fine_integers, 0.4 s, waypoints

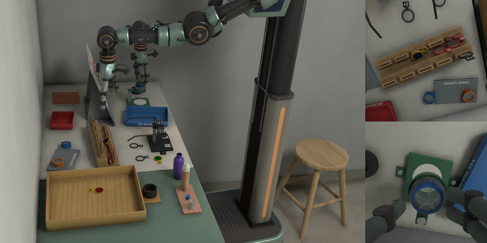R 434 -256 129, 0 0 -100, -17 98 0, 43, tips 0 -31 145, 12 30 147, -12 29 146. L 636 103 236, 0 0 -100, 43 90 0, 126, tips 0 75 145, 12 -74 147, -12 -74 147. Base. Camera 887 1695 1065, -28 -82 -50, -95 29 6
43363,-25594,12934,2728,-31293,33,4338,0,-3099,14534,1151,2956,14650,-1152,2941,14632,63631,10334,23572,-6960,-30584,-57,12610,0,7513,14545,1152,-7408,14653,-1152,-7408,14653,0,0,0

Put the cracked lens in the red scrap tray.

43368,-25581,11493,2738,-31308,45,4393,0,-3095,14550,1152,2993,14657,-1151,2978,14639,63629,10336,23582,-6959,-30583,-60,12610,0,7516,14543,1151,-7410,14652,-1152,-7410,14652,-6,-7,-4
